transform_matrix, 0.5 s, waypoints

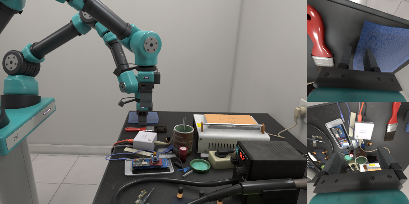R 665 -208 210, 0 0 -100, 0 100 0, 94. L 642 51 15, -1 1 -100, 0 100 1, 35. Camera 681 -981 460, 1 95 -32, 100 -1 1
right matrix: -1.000 0.000 0.000 0.665 0.000 1.000 0.000 -0.208 0.000 0.000 -1.000 0.210; gripper: 0.094
left matrix: -1.000 -0.001 -0.006 0.642 -0.001 1.000 0.005 0.051 0.006 0.005 -1.000 0.015; gripper: 0.035

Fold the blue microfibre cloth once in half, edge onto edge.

right matrix: -1.000 0.000 0.000 0.666 0.000 1.000 0.000 -0.208 0.000 0.000 -1.000 0.210
left matrix: -1.000 0.000 0.000 0.641 0.000 1.000 0.000 0.051 0.000 0.000 -1.000 0.012; gripper: 0.000
